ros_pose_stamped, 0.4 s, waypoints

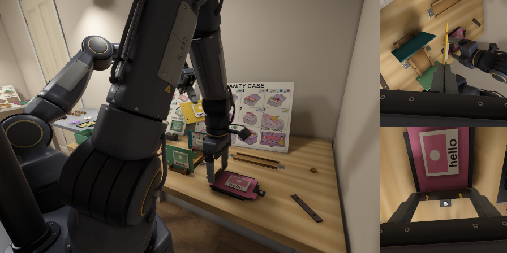R 393 -209 36, -1 0 -100, -100 0 1, 89. L 536 -39 226, -33 -56 -76, -39 -66 64, 1. Base. Camera -58 -430 369, 77 54 -33, 55 -83 -7
right_pose: {position: {x: 0.3934, y: -0.2085, z: 0.0359}, orientation: {x: 0.707, y: -0.708, z: -0.003, w: 0.003}}
right_gripper: {position: 0.0894}
left_pose: {position: {x: 0.5362, y: -0.0389, z: 0.2258}, orientation: {x: 0.906, y: -0.246, z: -0.090, w: 0.331}}
left_gripper: {position: 0.0008}
base: {forward: 0.0000, left: 0.0000, turn_left: 0.000}

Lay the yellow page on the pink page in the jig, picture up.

right_pose: {position: {x: 0.3921, y: -0.2075, z: 0.0338}, orientation: {x: 0.707, y: -0.708, z: -0.002, w: 0.002}}
right_gripper: {position: 0.0826}
left_pose: {position: {x: 0.5360, y: -0.0390, z: 0.2261}, orientation: {x: 0.906, y: -0.246, z: -0.090, w: 0.331}}
left_gripper: {position: 0.0000}
